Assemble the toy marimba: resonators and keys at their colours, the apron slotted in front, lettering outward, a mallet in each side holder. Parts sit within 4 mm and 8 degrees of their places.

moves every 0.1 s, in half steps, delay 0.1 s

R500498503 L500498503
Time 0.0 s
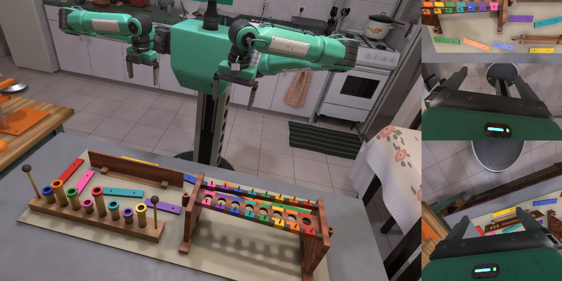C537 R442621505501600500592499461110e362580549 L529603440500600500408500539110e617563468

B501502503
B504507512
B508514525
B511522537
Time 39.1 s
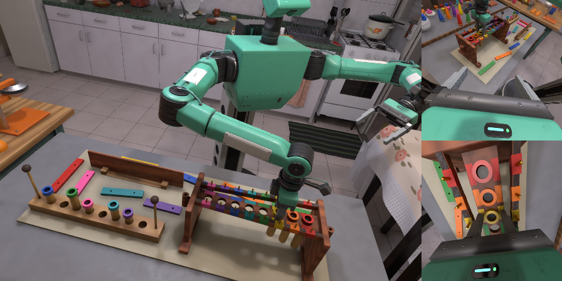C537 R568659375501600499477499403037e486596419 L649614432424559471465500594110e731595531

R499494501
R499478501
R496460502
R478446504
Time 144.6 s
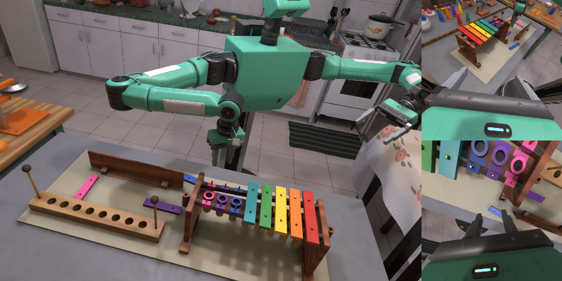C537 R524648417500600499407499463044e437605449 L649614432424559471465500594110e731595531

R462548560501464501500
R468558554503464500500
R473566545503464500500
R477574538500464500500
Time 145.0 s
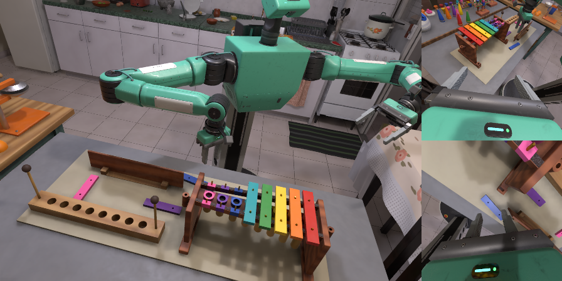C537 R515659430500600499421500439044e428607462 L649614432424559471465500594110e731595531

R482580532500464500500
R486584525500466500500
R490586518500466500500
R495584512500468500500
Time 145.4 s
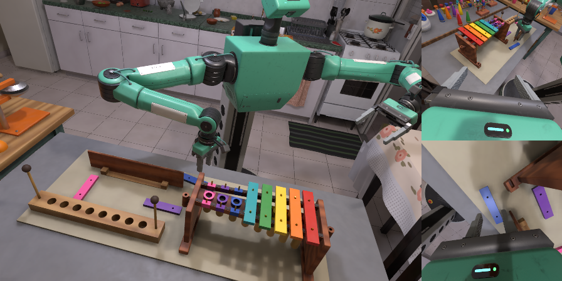C537 R511677437500600500441500419044e425609468 L649614432424559471465501594110e731595531

R496570507500476500500
R499548504499484499500
R500524503499490499500
hold
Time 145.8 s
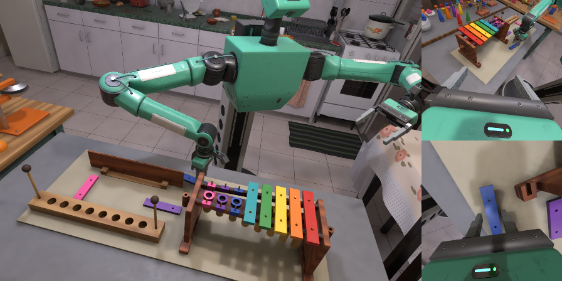C537 R510692439500600500458499409044e425613467 L649614432424559471465500594110e731595531

R499500501
hold
hold
R501510501
R501522501501502501500
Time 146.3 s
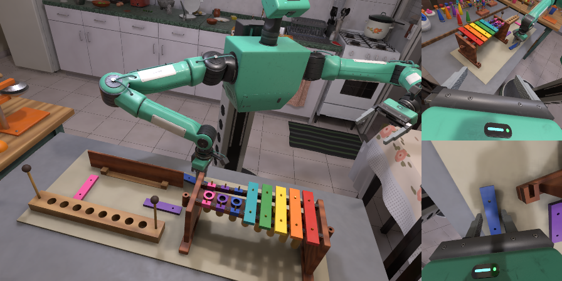C537 R510694439500600499459499409044e426613467 L649614432424559471465500594110e731595531

R500524503
R500520503
R499512501e504498493
hold
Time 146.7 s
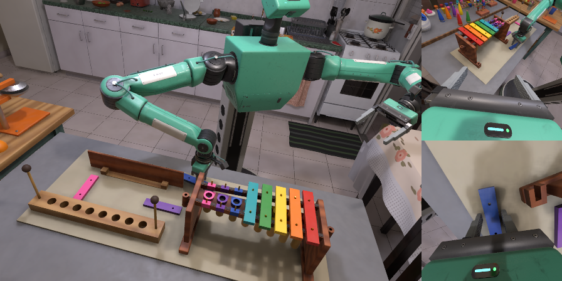C537 R510699439499600500458500409044e427615466 L649614432424559471465500594110e731595531

hold
R500498503500500500480
hold
hold
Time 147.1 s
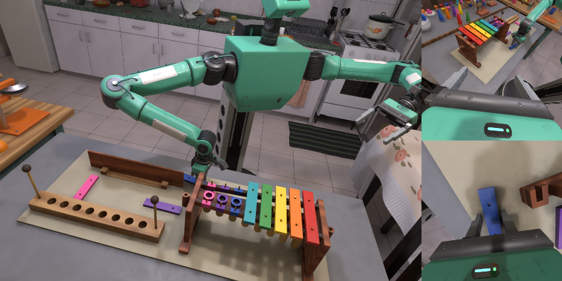C537 R510699439499600500458500409044e427615465 L649614432424559471465500594110e731595531

hold
R501494501
R500478500500506500500
R500454500500512500504
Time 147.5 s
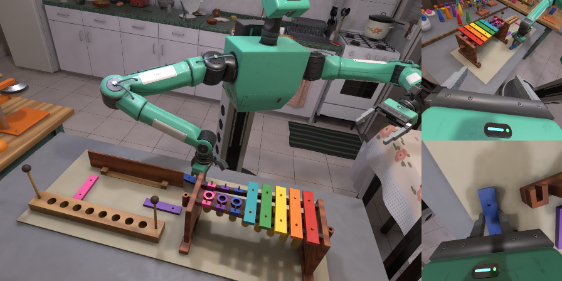C537 R510699439499600500458500409031e427614465 L649614432424559471465500594110e731595531

R500424500500522500500
R501402496500534500500
R504398490500538500500
R508400485500538500500
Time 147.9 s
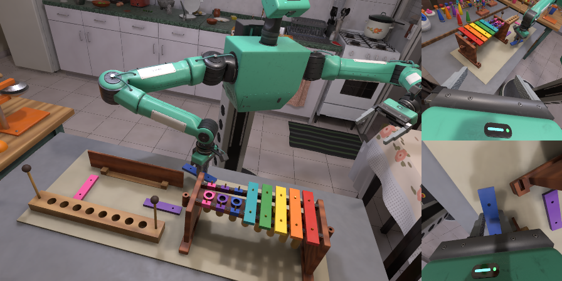C537 R510683438500600500443500418031e425610468 L649614432424559471465500594110e731595531

R509404478500538500500
R511408472500538500500
R515414465499538501500
R517420457499538501500e524484455
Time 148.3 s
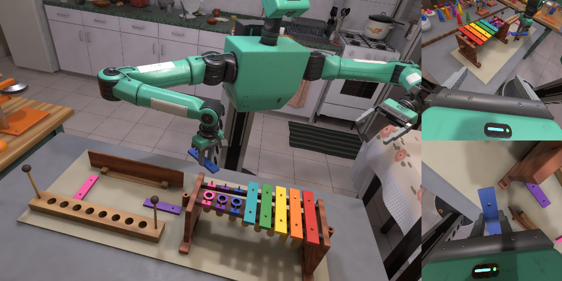C537 R513662433500600500422500438031e426607466 L649614432424559471465500594110e731595531

R522430445500538500500
R528438436500536500500
R531454429500536500500
R534468423500538500500
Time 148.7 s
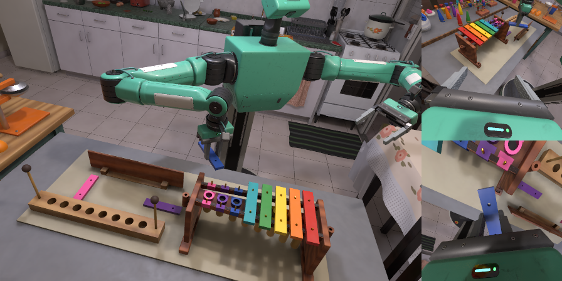C537 R517646421500600500407500462031e432604455 L649614432424559471465500594110e731595531

R536482417500538500500
R538494413497538500500
R539504411497538500500
R537512410497536500500
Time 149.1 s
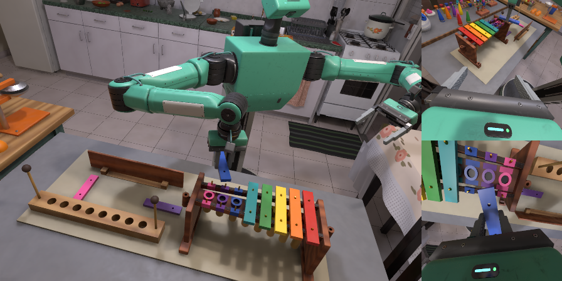C537 R525642402500600501400500491031e444604443 L649614432424559471465500594110e731595531

R536516414499534499500
R534518420499530499500e556500459
R522518445497522500500
R513514471497512500500
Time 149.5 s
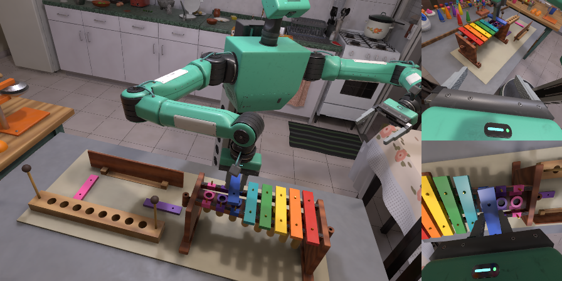C537 R534645383500600501402500517031e456605432 L649614432424559471465500594110e731595531

R502508491
R499502499
R499500501500500500500
hold
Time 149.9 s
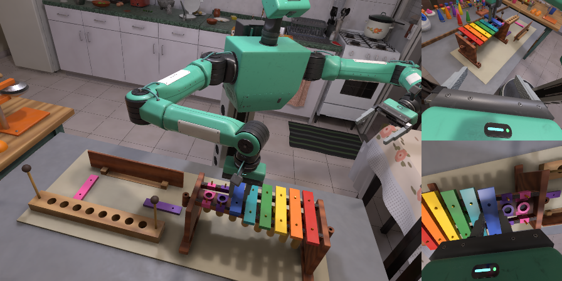C537 R535648379500600500403500523031e459606431 L649614432424559471465501594110e731595531

hold
hold
R499502501
R500506503499502501500
R500510503
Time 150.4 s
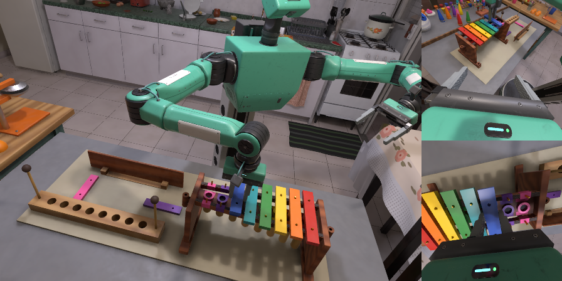C537 R535648379500600500403500523031e459606430 L649614432424559471465500594110e731595531

R500512503500500500500
R499518501
R499522501
R499514501
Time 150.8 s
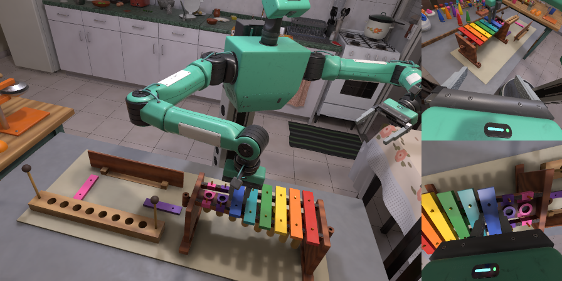C537 R535651379500600500403500523031e459607431 L649614432424559471465500594110e731595531

hold
hold
R500498503500500500510
R500498503500500500504
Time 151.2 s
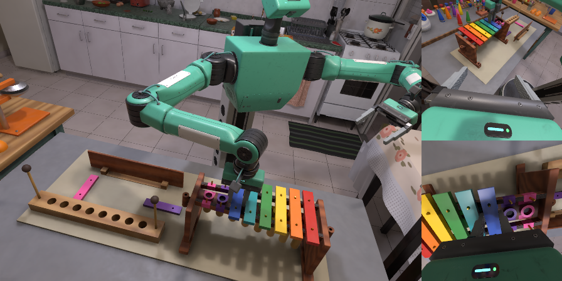C537 R535653379500600500403500523031e459608431 L649614432424559471465500594110e731595531

R499488501
R497474503500502500500
R484466509500510500500
R460466521499522499500
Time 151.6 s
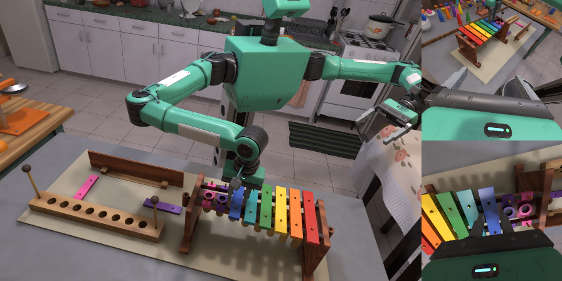C537 R535650379500600500403500525035e459607431 L649614432424559471465500594110e731595531

R438474530499530499509
R426482535500534500500
R424490534500536500500
R427494534500536500500
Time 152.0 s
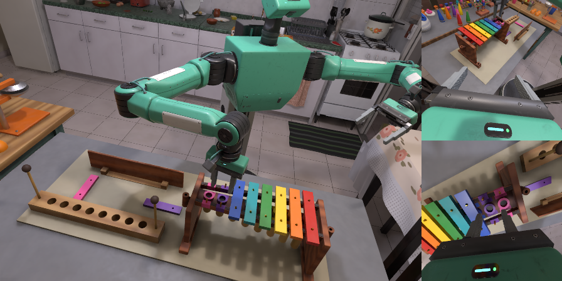C537 R521645385500600499412501547044e449605438 L649614432424559471465501594110e731595531

R428498535501536501500
R427502534501536501500
R430508534500536500500
R432514534500536500500
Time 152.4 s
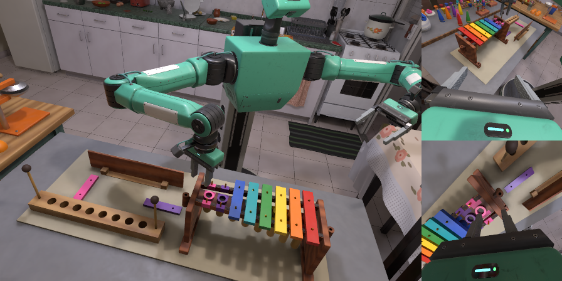C537 R505645393500600500428500569044e437605450 L649614432424559471465500594110e731595531

R435520531500538500500
R436528529500538500500
R442536529500536500500
R446544527500536500500
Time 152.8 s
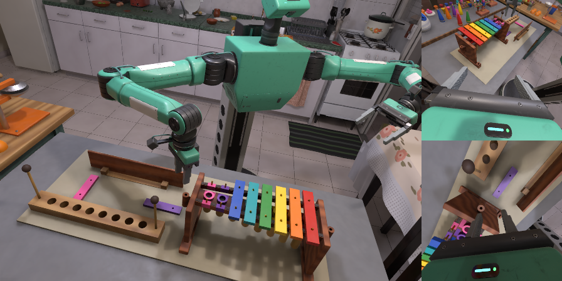C537 R491651399500600499451501587044e427605464 L649614432424559471465500594110e731595531

R452550524500536500500
R457558521500536500500
R466564518500536500500
R473568516500536500500
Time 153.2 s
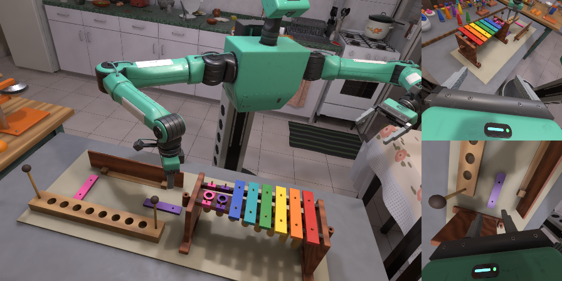C537 R480663404500600499477501597044e422605475 L649614432424559471465501594110e731595531

R478572513500536500500
R482576508500536500500
R488578508500536500500
R493576505500534500500
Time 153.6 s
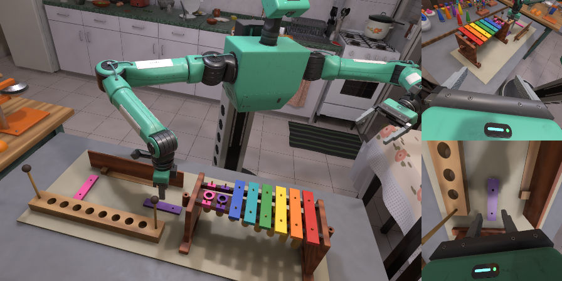C537 R476680406500600500505500600044e420606478 L649614432424559471465500594110e731595531

R496562504500526500500
R499542504499516501500
R500522503499510501500
R501506501499504499500
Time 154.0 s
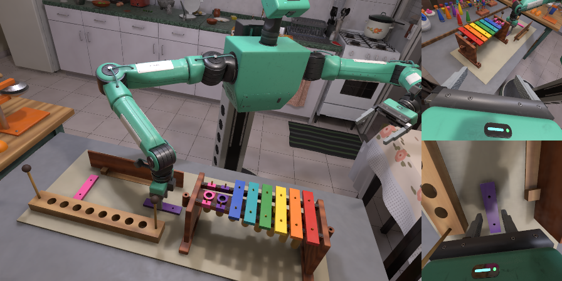C537 R475693406499600500523500597044e421608476 L649614432424559471465500594110e731595531

hold
hold
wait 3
R503496503
hold
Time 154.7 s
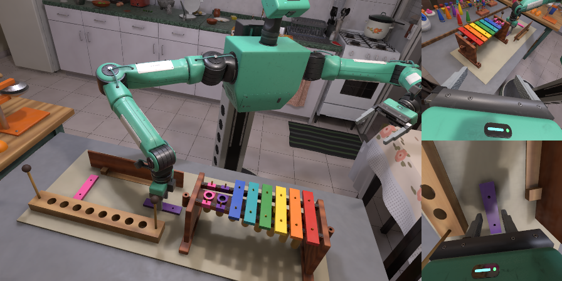C537 R475693406500600499523501597044e421608476 L649614432424559471465500594110e731595531

R501498501
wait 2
R500510503
R500522503
R500526500
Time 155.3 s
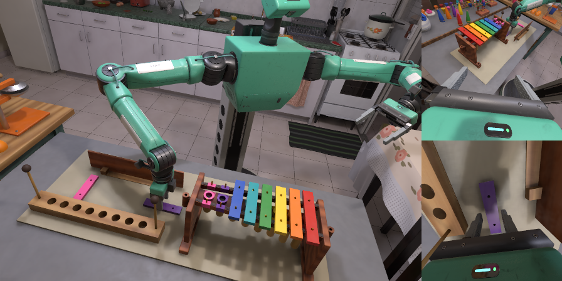C537 R475694406500600499523501597044e421608476 L649614432424559471465500594110e731595531

R499522501
hold
hold
R501498501
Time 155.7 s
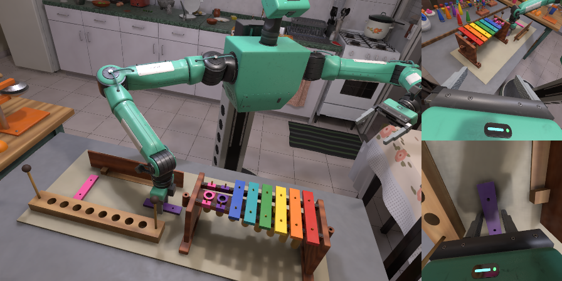C537 R475699406500600499523501597044e422609474 L649614432424559471465500594110e731595531

R501498501500500500480
hold
hold
hold
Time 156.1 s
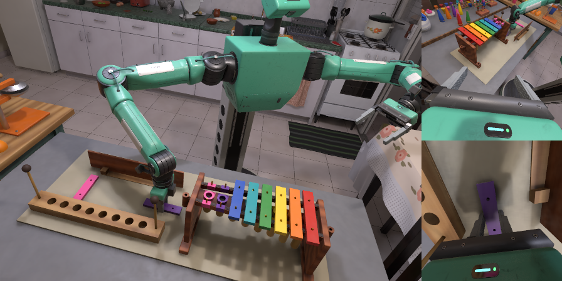C537 R475699406500600499523500597031e422609474 L649614432424559471465500594110e731595531

R499488501500498500500
R499472501500492500500
R501450501500484500504
R501426501500474500500
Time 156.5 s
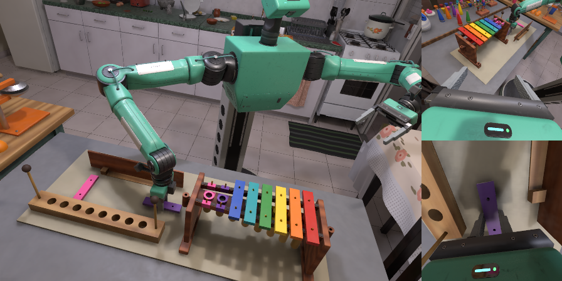C537 R475695406500600500519500598031e421609475 L649614432424559471465500594110e731595531

R504414501500466500500
R506414500500464500500
R506418500501464501500
R507420498501464501500
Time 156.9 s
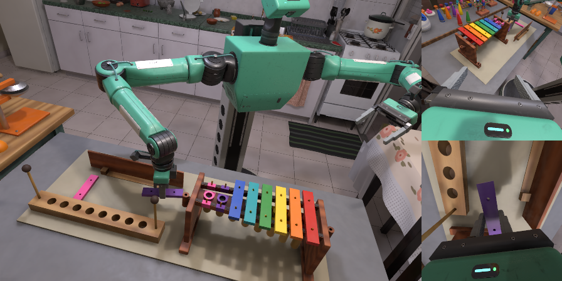C537 R476677406500600500494500600031e420606478 L649614432424559471465501594110e731595531

R508422497500464500500
R514424496500464500500
R517426496499464501500
R519428493500464500500
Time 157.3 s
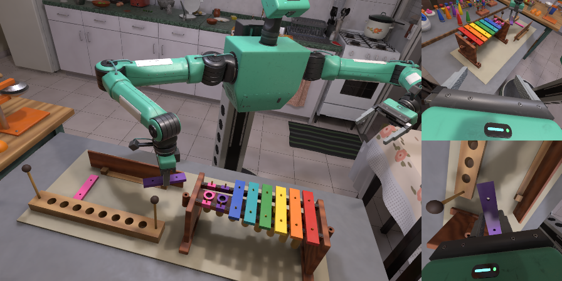C537 R479660405500600500466500594031e420605478 L649614432424559471465500594110e731595531

R525430490500466500500e514492469 Le499500499
R532432488500466500500
R542440483500464500500
R553454480500464500500
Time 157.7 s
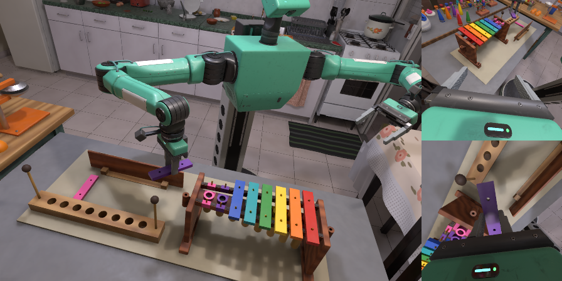C537 R485645402500600500442500582031e423604472 L649614432424559471465501594110e731595531

R561470477500464500500
R566488474500464500500e540498437 Le498500496
R571502472500464500500
R571510472500466500500
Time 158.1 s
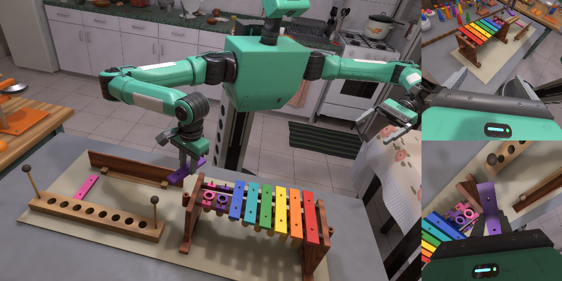C537 R499640396500600500422500562031e430604459 L649614432424559471465500594110e731595531

R571514472500466500500
R573516472499464499500
R573516472499466499500
R569516473500468500500
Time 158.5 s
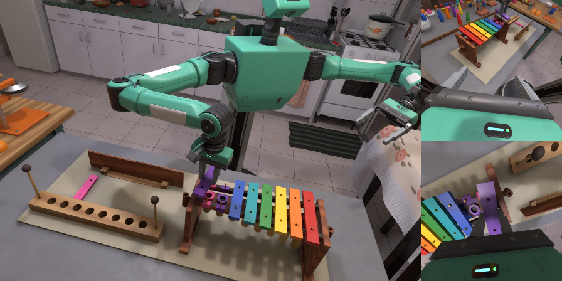C537 R515644389500600500408500539031e441605446 L649614432424559471465500594110e731595531

R556516480500474500500
R535514488499484499500
R515508495499494499500
hold
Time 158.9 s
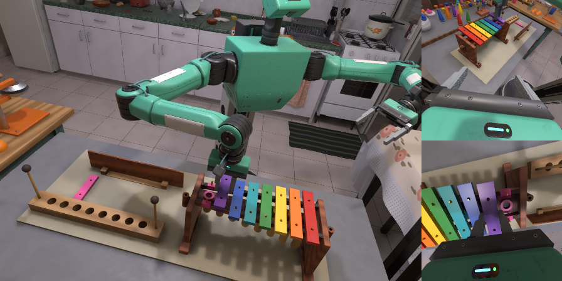C537 R525647385500600500403500523031e450607437 L649614432424559471465500594110e731595531

hold
hold
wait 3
R497498503
hold
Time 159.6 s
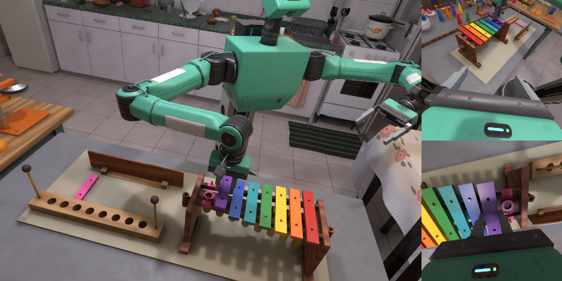C537 R525648385500600500403500523031e450607437 L649614432424559471465500594110e731595531

hold
hold
R500500503500498500500
R500502503
R500504503500498500500
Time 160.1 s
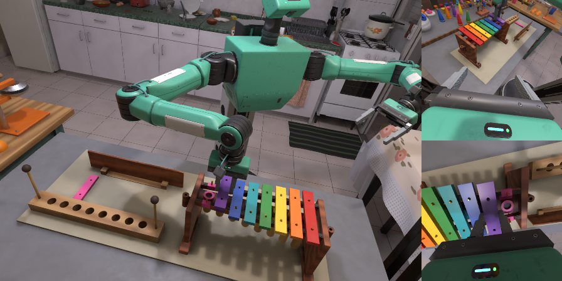C537 R525648385500600500403500522031e450607437 L649614432424559471465500594110e731595531

R500506503
R500512503
R499518501
R499518501
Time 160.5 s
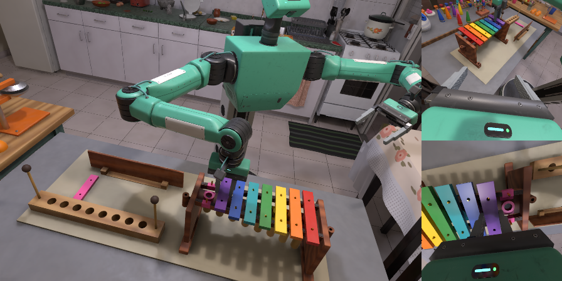C537 R525651385500600500402500522031e450608437 L649614432424559471465500594110e731595531

R500514503e501498499
R500508503
hold
hold
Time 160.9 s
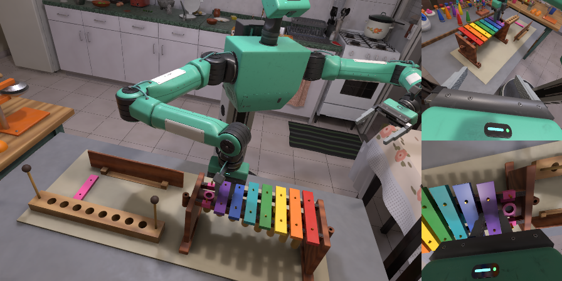C537 R525653385500600500402500522031e450608438 L649614432424559471465500594110e731595531

R499498501499500499510
R499498501499500499504
R500488503
R500470503
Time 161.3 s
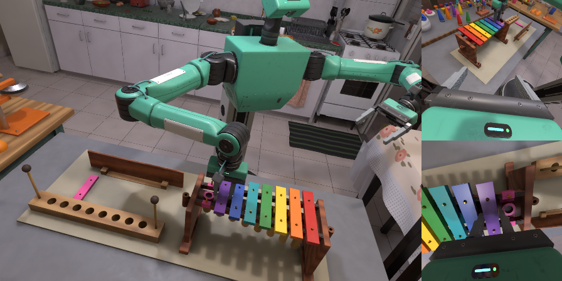C537 R525653385500600500402501522035e449608438 L649614432424559471465501594110e731595531

R483460507
R458460514
R432472522499498501509
R408492531
